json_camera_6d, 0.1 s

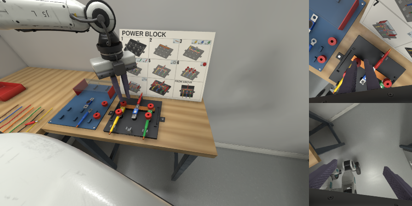R 408 114 139, 0 70 71, 69 52 -51, 128. L -127 -26 433, 0 70 71, 81 -41 41, 20. Base. Camera 364, 0 -70 -71
{"right": {"position": [0.408, 0.114, 0.139], "rotation": [0.726, -0.490, 0.482, 0.687, 0.519, -0.508], "gripper": 0.128}, "left": {"position": [-0.127, -0.026, 0.433], "rotation": [-0.582, -0.579, 0.572, 0.814, -0.415, 0.408], "gripper": 0.020}, "base": [0.000, 0.000, 0.000]}

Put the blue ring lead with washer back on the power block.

{"right": {"position": [0.408, 0.114, 0.138], "rotation": [0.726, -0.491, 0.481, 0.687, 0.519, -0.508], "gripper": 0.128}, "left": {"position": [-0.157, -0.020, 0.426], "rotation": [-0.867, -0.356, 0.349, 0.499, -0.616, 0.609], "gripper": 0.020}, "base": [0.000, 0.000, 0.000]}
